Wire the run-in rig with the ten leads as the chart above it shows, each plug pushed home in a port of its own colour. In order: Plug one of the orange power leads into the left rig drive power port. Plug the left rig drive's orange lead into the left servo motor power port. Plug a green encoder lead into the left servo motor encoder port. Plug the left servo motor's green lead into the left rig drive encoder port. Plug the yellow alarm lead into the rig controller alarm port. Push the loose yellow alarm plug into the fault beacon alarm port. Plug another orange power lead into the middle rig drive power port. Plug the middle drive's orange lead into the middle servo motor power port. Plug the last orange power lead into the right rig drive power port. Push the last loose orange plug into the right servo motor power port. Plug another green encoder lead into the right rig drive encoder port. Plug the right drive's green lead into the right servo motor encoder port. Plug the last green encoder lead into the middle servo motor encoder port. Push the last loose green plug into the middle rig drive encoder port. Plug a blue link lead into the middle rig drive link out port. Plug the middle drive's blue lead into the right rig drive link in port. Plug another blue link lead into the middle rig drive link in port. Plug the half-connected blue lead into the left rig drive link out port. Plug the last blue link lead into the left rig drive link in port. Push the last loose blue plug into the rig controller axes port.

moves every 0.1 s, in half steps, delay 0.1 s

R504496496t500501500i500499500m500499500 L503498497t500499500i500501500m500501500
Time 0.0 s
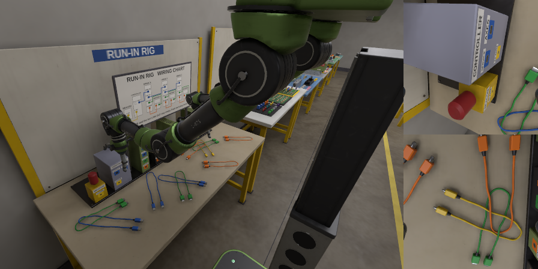C530 R505664540500600500420500561126t500425646i512574647m488574647e547579490 L401652445462588529570548447126t500575645i512426647m488426647e479590386

R510508493501496501500t500509500i500491500m500491500 L510498487499504501500t500491500i500509500m500509500
R520526486503490503500t500512500i500488500m500488500 L523498469497508503500t500488500i500512500m500512500
R537556478506478506500t500511500i500489500m500489500 L544498443494516508500t500489500i500511500m500511500
R554584469508468506500t500510499i500490499m500490499 L565498414494524514500t500489500i500511500m500511500
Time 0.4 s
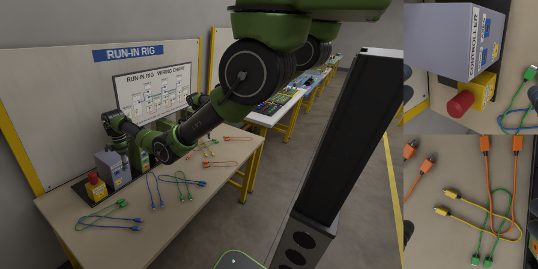C530 R507668539499600501418499557109t500437646i512562647m488562647e549583487 L403652442462588529567548444109t500564646i512438647m488438647e482594383

R580594467511458506500t500511500i500489500m500489500 L583496391493532524500t500489500i500511500m500511500
R608590470516452504500t500511500i500489500m500489500 L593496372493536530500t500489500i500511500m500511500
R633562482517448503500t500512500i500488500m500488500 L592496360491536537500t500489500i500511500m500511500
R653526496520448503500t500511500i500489500m500489500 L585496352490536538500t500489500i500511500m500511500
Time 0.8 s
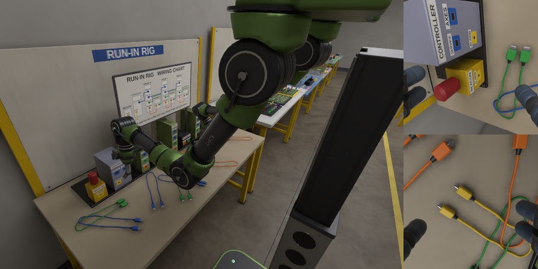C530 R521682535495600507407493536082t500450646i512549647m488549647e562599475 L416652424455583533549554432083t500551646i512451647m488451647e502608367

R661490505520448503500t500511500i500489500m500489500 L572496345488536537500t500489500i500511500m500511500
R664466505518448507500t500512500i500488500m500488500 L561494339484536532500t500489500i500511500m500511500
R657444495517448509500t500512500i500488500m500488500 L553494337481536524500t500489500i500512500m500512500
R646424478517446514500t500512500i500488500m500488500 L547494336476538515500t500488500i500512500m500512500
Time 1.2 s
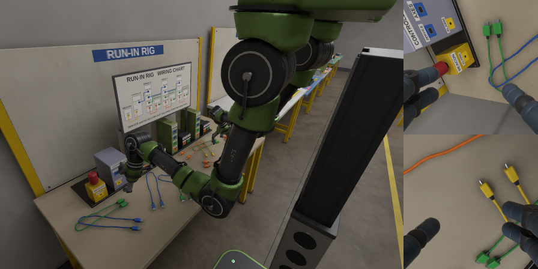C530 R546679536488598514401487507054t500464646i512535647m488535647e582611457 L426651400448577538525555420056t500537646i512464647m488464647e524614351

R632404460517446517500t500512500i500488500m500488500 L544494336473538504500t500488500i500512500m500512500
R621390446517446520500t500502499i500498499m500498499 L544492336469540497500t500494500i500505500m500505500
R610386440518450521500t500513496i500490497m500490497 L543492335468540490500t500488497i500510498m500510498
R598390440520452520500t500505500i500495500m500495500 L544492336466542485500t500495500i500505500m500505500
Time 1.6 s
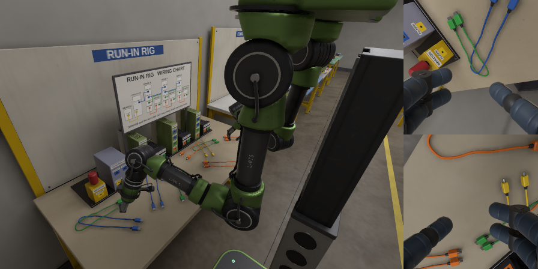C530 R565664529473595516405477478035t500474645i512526646m488526646e596615436 L433650375456582537506543410034t500526645i512474647m488474647e537614345

R583404447518460516500t500511497i500492498m500492498 L541494342469540486500t500489497i500508498m500508498
R566422458515468510500t500522491i500482495m500482495 L540494349475540488500t500478491i500517494m500517494
R543446472511478506500t500504500i500497500m500497500 L534496369479534493500t500495499i500505499m500505499
R524470485t500508497i500492498m500492498 L528496394486528497500t500509503i500496502m500496502
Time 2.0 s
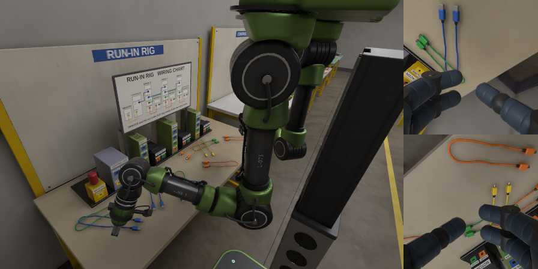C530 R576651522463591518413474458003t500492640i512512643m488512643e599614422 L439650351469589533488530405003t500508640i512488643m488488643e543614347

R511488494504494501500t500486506i500509504m500509504 L519496431489518500500
Rt500488504 L512498461i500494502m500494502
Lt500503501
hold
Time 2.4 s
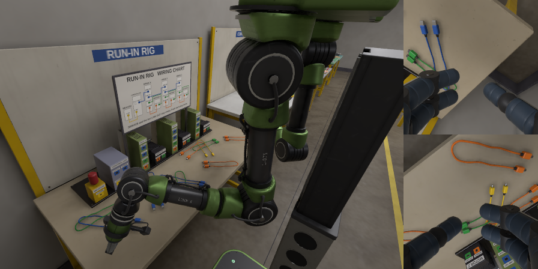C530 R578649521462591519415474455023t500479645i512519647m488519647e599613420 L442649342472591531480526405025t500522645i512480646m488480646e545613349

L501500499500500500500
Ri500501500m500501500
hold
hold
R501498499
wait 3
B501499500
B509497500
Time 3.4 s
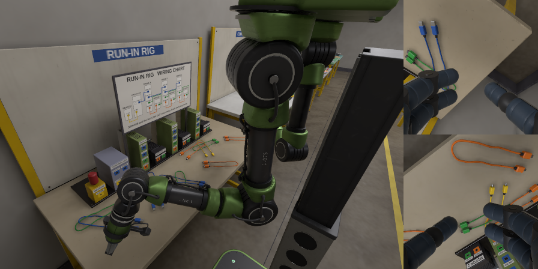C530 R578649521462591519415474455026t500478645i512521647m488521647e599613420 L442649342472591531480526405026t500522646i512479646m488479646e545613349

B523492501
R500502503 B537486501
L491502511 B546482501
B550481501
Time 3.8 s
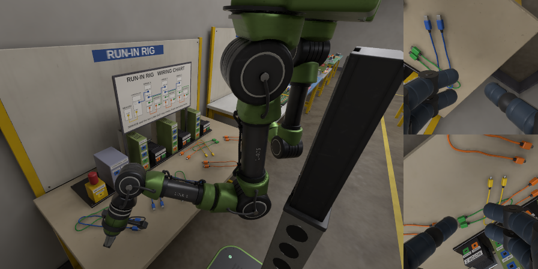C530 R571648532462591519415474455026t500478645i512521647m488521647e592613432 L435649353472591531480526406026t500522646i512479646m488479646e537613360

B546483501
B536486501
B521492500
hold
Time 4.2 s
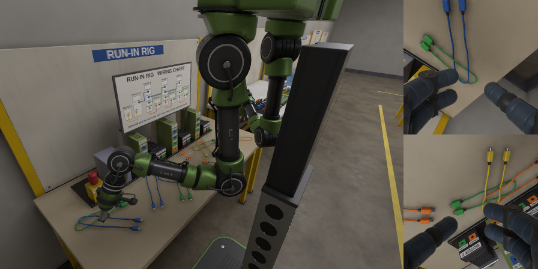C530 R560650549463591518415474455026t500478645i512521647m488521647e583613445 L425650369472591530481525405026t500522646i512479646m488479646e529613374

hold
hold
hold
hold
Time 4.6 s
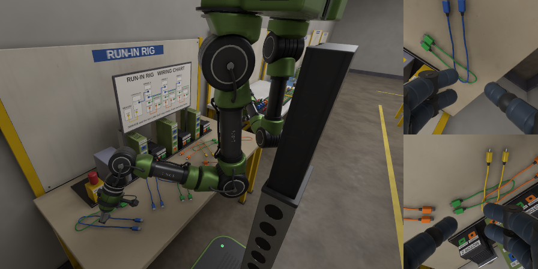C530 R562648545462591519415474455026t500478645i512521647m488521647e583613445 L427649366472591531481526405026t500522646i512479646m488479646e529613374

hold
hold
hold
hold
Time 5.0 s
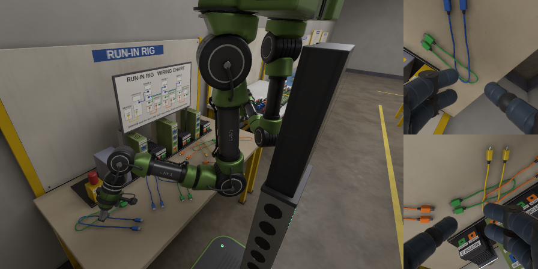C530 R561649547462591518415474455026t500478645i512521647m488521647e583613446 L425649368472591530481526405026t500522646i512479646m488479646e528613374

hold
hold
hold
hold
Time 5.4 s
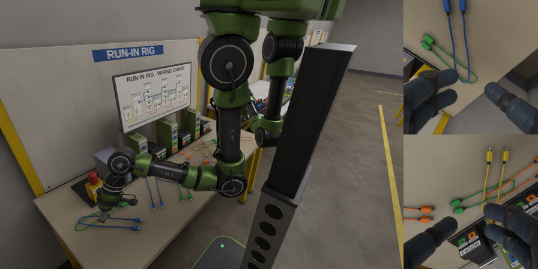C530 R561649546462591519415474455026t500478645i512521647m488521647e583613446 L426649367472591531481526405026t500522646i512479646m488479646e528613374

E505503
E518512
E531521
E531521
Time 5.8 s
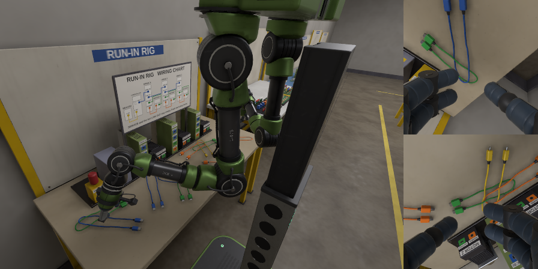C530 R561649547462591519415474455026t500478645i512521647m488521647e583613446 L426649367472591531481526405026t500522646i512479646m488479646e528613374

hold
hold
hold
hold
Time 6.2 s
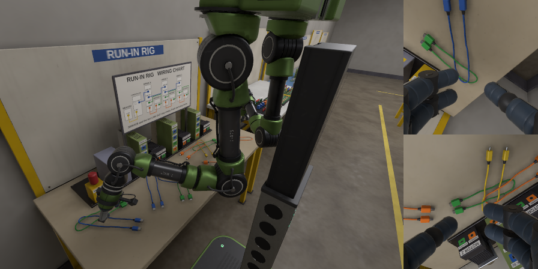C530 R561649547462591519415474455026t500478645i512521647m488521647e583613446 L426649367472591531481526405026t500522646i512479646m488479646e528613374

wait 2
R502500499500502500500i500499499m500499499
R500500503494512502500t500502499i500497499m500497499
R499502508489524506500t500506498i500495498m500495498
R498504517481542512500t500502500i500499500m500499500
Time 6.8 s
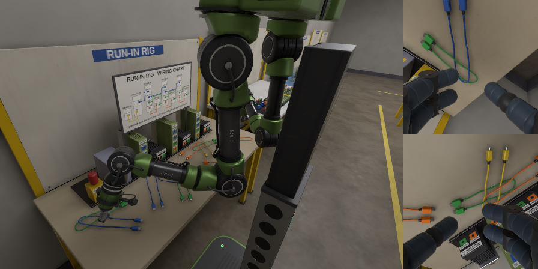C530 R561649547462591519413472459022t500480644i512518646m488518646e583613447 L426649367472591531481526405026t500522646i512479646m488479646e528613374

R498508524478558517500t500505499i500496499m500496499
R497508530478574524500t500498501i500502501m500502501
R496510531480584530500
R496510531485588534500
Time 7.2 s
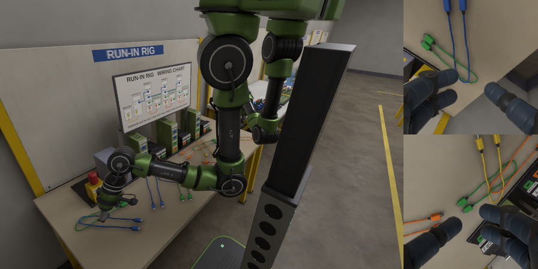C530 R560651551459589522409459495020t500481645i512518646m488518646e581614455 L426649367472591531481526405026t500522646i512479646m488479646e528613374

R496510531489588538500
R497510530492586543500
R497510530494586549500
R497512530496582555500
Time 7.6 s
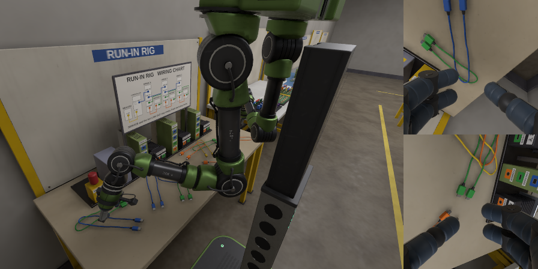C530 R559652557455580539428441537022t500480645i512519646m488519646e580614458 L426649367472591531481526405026t500522646i512479646m488479646e528613374

R494512529494580559500
R496512531490576563500
R496512531484574565500
R497512532478570567500
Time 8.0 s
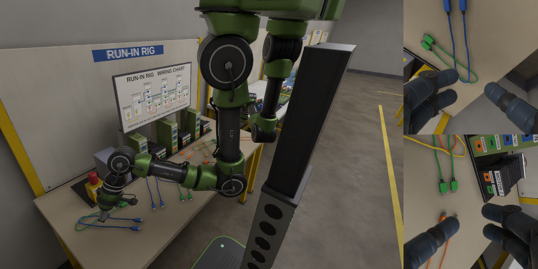C530 R558654562451567556471427562022t500480645i512519646m488519646e580614456 L426649367472591531481526405026t500522646i512479646m488479646e528613374

R495510534469566566500
R495510534459562566500
R495508534451558562500
R495508534443554558500
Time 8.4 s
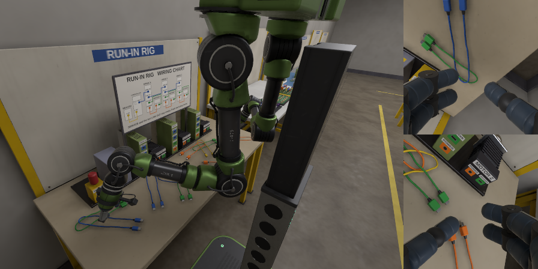C530 R557656568449561561520439577022t500480645i512519646m488519646e580615461 L426649367472591531481526405026t500522646i512479646m488479646e528613374

R495506534436550551500
R495506534429548546500
R496506531423548540500
R496506531420548533500
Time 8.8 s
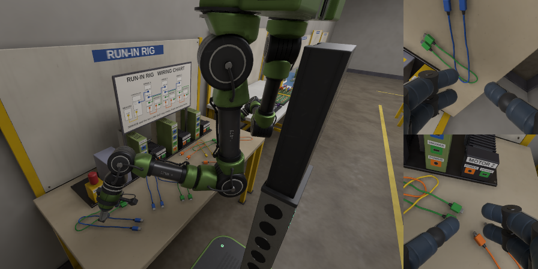C530 R556657573448568552554479582022t500480645i512519646m488519646e582614473 L426649367472591531481526405026t500522646i512479646m488479646e528613374

R494504529418546527500
R494504529416546521500
R496504528415546516500
R496504528414548512500
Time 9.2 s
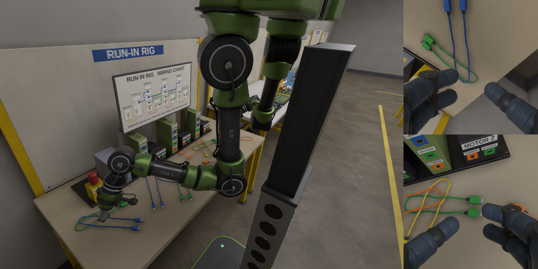C530 R555659577449580531573521565022t500480645i512519646m488519646e584611486 L426649368472591531481526405026t500522646i512479646m488479646e528613374

R496504528414550509500
R494504529415552504500
R494504529416552498500
R494504529418554494500
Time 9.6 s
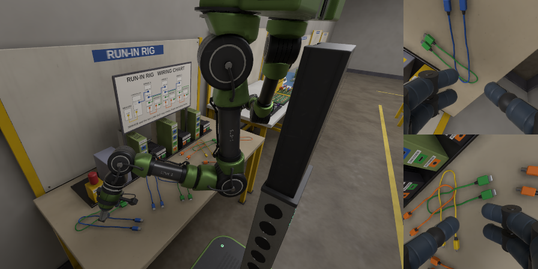C530 R554660582452587505585545527022t500480645i512519646m488519646e585606499 L426649368472591531481526405026t500522646i512479646m488479646e528613374

R494504529420556490500
R494504529422558486500
R493506530425560484500
R493506530433562480500
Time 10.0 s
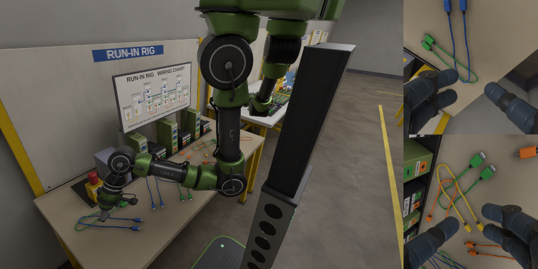C530 R553661586455587481589542481022t500480645i512519646m488519646e585601509 L426649368472591531481526405026t500522646i512479646m488479646e529613374

R495506526440560480500
R496504521454552482500
R496502515468540487500
R497500510483526490500
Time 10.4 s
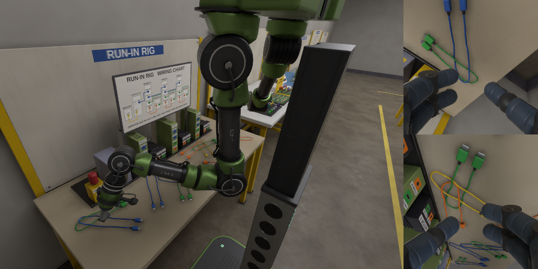C530 R552662590456584469581522446022t500480645i512519646m488519646e584598514 L426649368472591531481526405026t500522646i512479646m488479646e529613374

hold
hold
hold
R500498497500500500500
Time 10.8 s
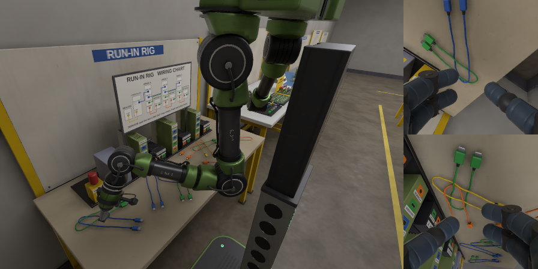C530 R552662591456584468578518441022t500480645i512519646m488519646e584598514 L426649368472591531481526405026t500522646i512479646m488479646e529613374

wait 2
R496502491507490502500t500497500i500502500m500502500
R490510483513476508500
R480520473524458512500i500502500m500502500
R474526465532442516500
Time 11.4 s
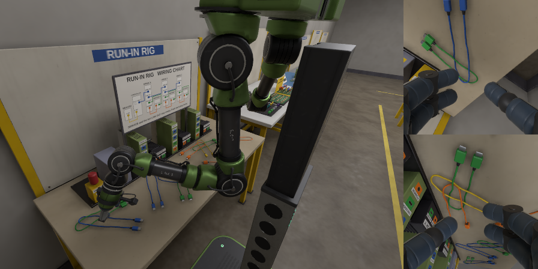C530 R551664589457585469583524450027t500477645i512521646m488521646e584598514 L426649368472591531481526405026t500522646i512479646m488479646e529613374

R469532458542430519500
R465536454546422521500
R461538452548418521500
R460538450550416520500
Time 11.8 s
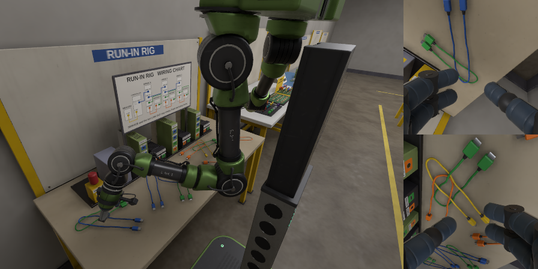C530 R546670583460587472592539492028t500477645i512521647m488521647e582597516 L426649368472591531481526405026t500522646i512479646m488479646e529613374

R460538450550416517500
R460538450549414516500
R462538449550414513500
R460538450548412511500
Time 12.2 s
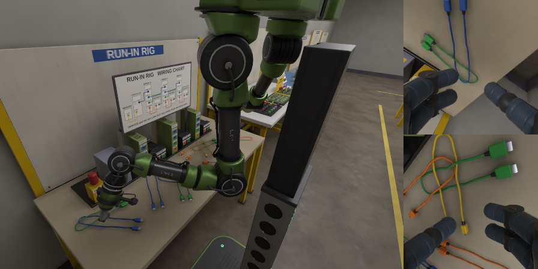C530 R540676576464591479580542544028t500477645i512521647m488521647e578596517 L426649368472591531481526405026t500522646i512479646m488479646e529613374

R462538449549412508500
R462536449548412507500
R460534447546412505500
R459532446545410504500
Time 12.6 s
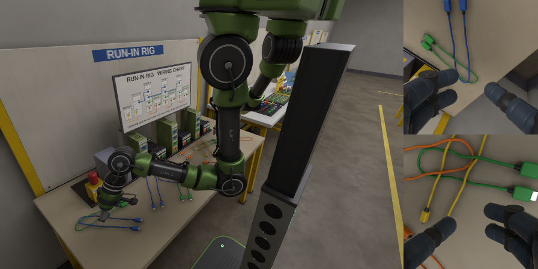C530 R534683568468594487547527584028t500477645i512521647m488521647e572599512 L426649368472591531481526405026t500522646i512479646m488479646e529613374

R458530447546410501500
R456526445544410499500
R455520444543410498500
R454514442539408496500
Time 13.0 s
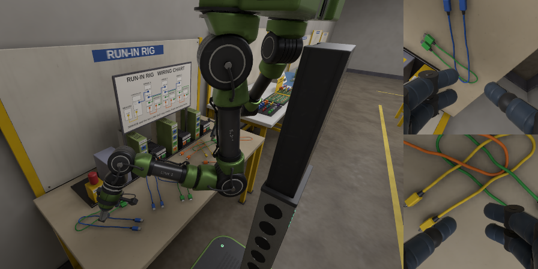C530 R527687560472596496501504600028t500477645i512521647m488521647e567604503 L426649368472591531481526405026t500522646i512479646m488479646e529613374

R453510440538408494500
R453506440536406491500
R454502439534406492500
R453498440533406490500
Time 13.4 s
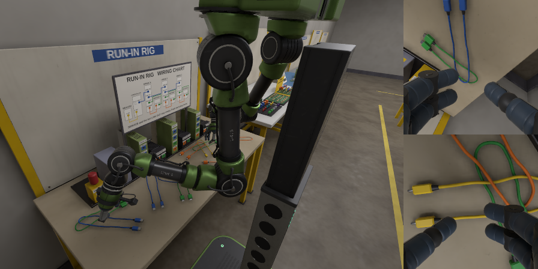C530 R520689552476597502453486587028t500477645i512521647m488521647e563608492 L426649367472591531481526405026t500522646i512479646m488479646e529613374

R453496440530406490500
R453496440527404490500
R454498439523404488500
R453498440522404489500
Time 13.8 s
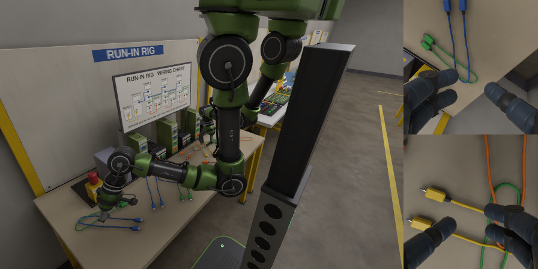C530 R512688543479598506416479549028t500477645i512521647m488521647e562610483 L426649367472591531481526405026t500522646i512479646m488479646e529613374

R453498440519402488500
R453498440517402490500
R453498440516402491500
R453498440514402492500
